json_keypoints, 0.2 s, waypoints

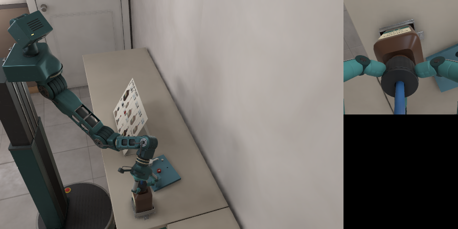R 472 -348 178, 1 0 -100, 56 83 0, 43, tips 0 -31 136, 26 15 136, -25 14 135. Base. Camera 463 -1207 1377, 12 75 -66, 99 -13 3
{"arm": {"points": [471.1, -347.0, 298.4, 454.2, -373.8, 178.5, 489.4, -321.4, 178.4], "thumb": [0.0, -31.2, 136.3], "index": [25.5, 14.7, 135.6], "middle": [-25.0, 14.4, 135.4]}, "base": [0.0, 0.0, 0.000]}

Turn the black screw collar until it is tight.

{"arm": {"points": [471.7, -346.9, 299.1, 453.4, -373.5, 179.2, 490.0, -320.9, 179.1], "thumb": [0.0, -31.7, 137.8], "index": [26.4, 14.6, 135.5], "middle": [-26.1, 15.0, 135.4]}, "base": [0.2, 0.0, 0.000]}
